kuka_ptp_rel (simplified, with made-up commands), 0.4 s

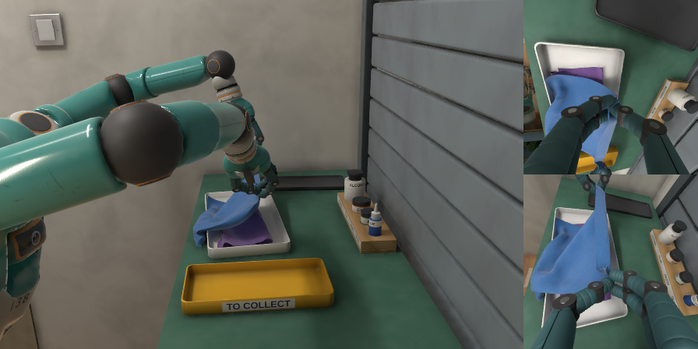R joints 135 40 -92 89 101 -39 79, 565 163 124, 24 62 -74, 96 -8 25, 0, tips 0 -5 143, 12 6 145, -12 5 145. L joints 91 95 -44 96 102 -84 -148, 559 371 133, 26 -19 -95, 97 8 25, 0, tips 0 6 146, 12 -2 147, -12 -5 147. Torso joints 341. Base. Camera 497 -819 477, 7 95 -31, 100 -9 -3

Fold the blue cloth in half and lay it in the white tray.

R: PTP_REL {A1 -1.14, A2 -0.76, A3 0.06, A4 -2.35, A5 0.14, A6 0.33, A7 -2.17}
L: PTP_REL {A1 1.12, A2 -1.30, A3 -1.95, A4 -1.73, A5 -1.10, A6 1.58, A7 -0.58}
SET_torso({t1 -2.1})
